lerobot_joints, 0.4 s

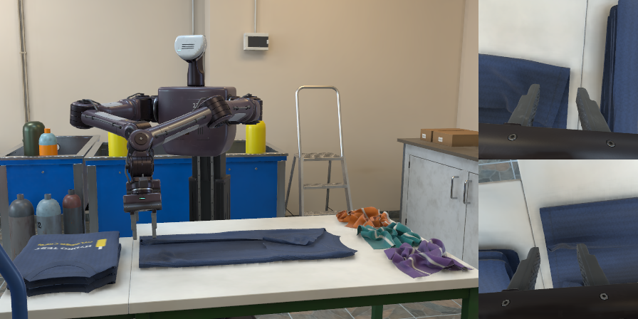R joints 90 23 -99 96 -74 -6 138, 488 -41 892, 11 9 -99, -41 91 4, 45. L joints 95 -6 -122 46 -66 3 -10, 669 38 890, 33 18 -93, 41 -91 -4, 45. Torso joints 726. Base. Camera 2003 660 1349, -96 -24 -16, -24 97 0
{"right_j1.pos": 89.7, "right_j2.pos": 23.4, "right_j3.pos": -99.1, "right_j4.pos": 95.7, "right_j5.pos": -74.1, "right_j6.pos": -5.9, "right_j7.pos": 137.7, "right_grip.pos": 41, "left_j1.pos": 94.7, "left_j2.pos": -6.5, "left_j3.pos": -122.1, "left_j4.pos": 46.1, "left_j5.pos": -66.5, "left_j6.pos": 3.4, "left_j7.pos": -9.7, "left_grip.pos": 41, "t1.pos": 726.4, "forward.pos": 0.0, "left.pos": 0.0, "turn_left.pos": 0.0}

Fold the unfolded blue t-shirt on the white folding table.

{"right_j1.pos": 89.7, "right_j2.pos": 23.7, "right_j3.pos": -99.2, "right_j4.pos": 95.6, "right_j5.pos": -74.0, "right_j6.pos": -5.8, "right_j7.pos": 137.4, "right_grip.pos": 41, "left_j1.pos": 94.6, "left_j2.pos": -6.8, "left_j3.pos": -122.2, "left_j4.pos": 45.5, "left_j5.pos": -66.4, "left_j6.pos": 3.6, "left_j7.pos": -9.9, "left_grip.pos": 41, "t1.pos": 726.5, "forward.pos": 0.1, "left.pos": -0.2, "turn_left.pos": 0.0}
